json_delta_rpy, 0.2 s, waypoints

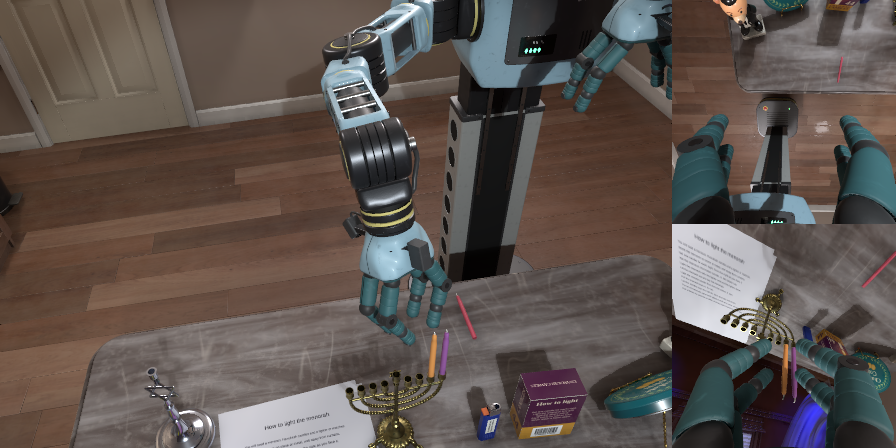R 651 -419 1071, 31 12 -94, -49 87 -5, 24, tips 19 -20 131, 19 20 131, -19 20 131, -19 -20 131. L 432 -67 1223, 0 0 -100, 0 -100 0, 112, tips 19 66 131, 19 -66 131, -19 -66 131, -19 66 131. Camera 1060 -533 1609, -75 6 -66, 14 99 -7

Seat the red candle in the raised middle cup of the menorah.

{"right": {"position": {"x": -19.6, "y": -2.4, "z": 22.0}, "rotation": {"roll": 0.6, "pitch": -0.9, "yaw": 2.0}, "thumb": {"thumb_x": 0.0, "thumb_y": -0.1, "thumb_z": 0.0}, "index": {"index_x": 0.0, "index_y": 0.1, "index_z": -0.1}, "middle": {"middle_x": 0.0, "middle_y": -0.1, "middle_z": 0.1}, "ring": {"ring_x": 0.0, "ring_y": 0.0, "ring_z": -0.6}}, "left": {"position": {"x": -0.2, "y": 0.0, "z": 0.1}}}
